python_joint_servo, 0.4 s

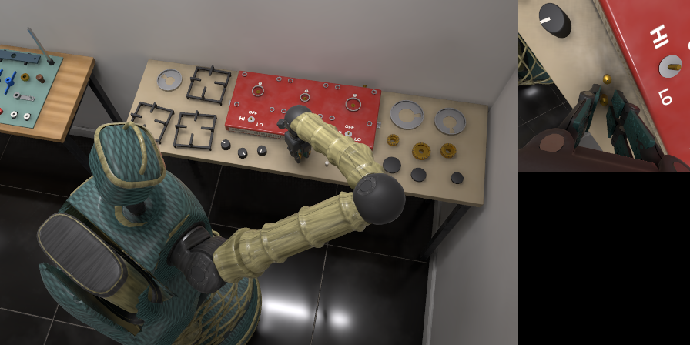R joints 136 36 39 128 -69 -55 -3, 565 -144 854, 0 0 -100, 95 -30 0, 22. Torso joints 507. Base. Camera -60 -636 2482, 27 31 -91, 63 -77 -8
arm.servo_j([2.379, 0.622, 0.687, 2.241, -1.203, -0.962, -0.052])
arm.gripper.move(0.022)
torso.move(0.507)
base.move(0.000, 0.000, 0.000)

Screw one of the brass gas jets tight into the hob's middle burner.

arm.servo_j([2.371, 0.617, 0.678, 2.243, -1.218, -0.948, -0.044])
